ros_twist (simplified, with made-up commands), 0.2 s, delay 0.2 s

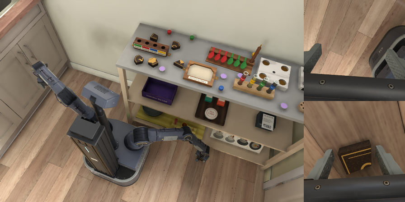R 251 -687 27, 0 -1 -100, 33 94 -1, 71. L 131 538 673, 0 0 -100, 39 -92 0, 110. Base. Camera -474 -479 2045, 48 18 -86, 37 -93 1

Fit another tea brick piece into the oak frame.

right_twist: {linear: {x: 0.000, y: 0.000, z: 0.000}, angular: {x: 0.00, y: 0.00, z: 0.00}}
right_gripper: {position: 0.050}
left_twist: {linear: {x: 0.000, y: 0.000, z: 0.000}, angular: {x: 0.00, y: 0.00, z: 0.00}}
left_gripper: {position: 0.110}
cmd_vel: {linear: {x: 0.000, y: 0.000}, angular: {z: 0.00}}
